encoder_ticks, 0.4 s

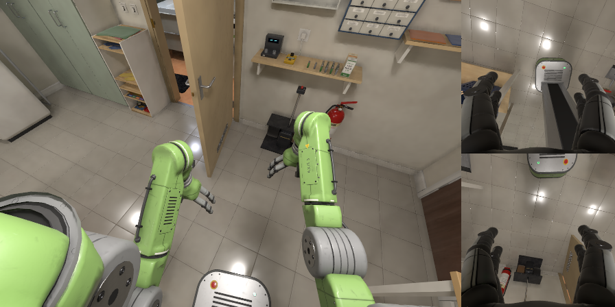R joints -8 -12 87 36 121 146 39, 511 -138 158, 0 0 -100, 0 100 0, 126, tips 18 -74 147, 18 74 147, -18 74 147, -18 -74 147. L joints 0 -65 96 86 110 159 -160, 335 198 158, 0 0 -100, 0 -100 0, 126, tips 18 74 147, 18 -74 147, -18 -74 147, -18 74 147. Torso joints 801. Base. Head 11 52. Camera 107 14 755, 61 12 -78, 19 -98 0
1958,1914,3043,2458,3429,3711,2494,126,18,-74,147,18,74,147,-18,74,147,-18,-74,147,2049,1307,3140,3026,3301,3860,227,126,18,74,147,18,-74,147,-18,-74,147,-18,74,147,801,0,0,2048,2171,2634

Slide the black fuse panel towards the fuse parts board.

1958,1920,3039,2456,3429,3710,2496,126,18,-74,147,18,74,147,-18,74,147,-18,-74,147,2051,1311,3140,3021,3301,3860,226,126,18,74,147,18,-74,147,-18,-74,147,-18,74,147,801,13,4,2061,2171,2634
